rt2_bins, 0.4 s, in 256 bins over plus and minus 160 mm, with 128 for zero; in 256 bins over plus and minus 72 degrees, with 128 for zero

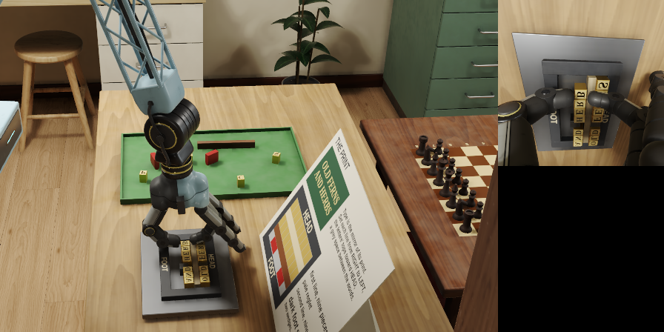R 561 -22 38, 7 1 -100, 98 16 7, 17, tips 0 -22 158, 30 105 172, 0 19 160, -30 107 171. Camera 698 -1245 1030, -1 84 -55, 100 3 3

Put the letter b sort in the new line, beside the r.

0 129 130 141 128 128 129 219 128 128 128 128 131 126 128 128 128 128 131 126
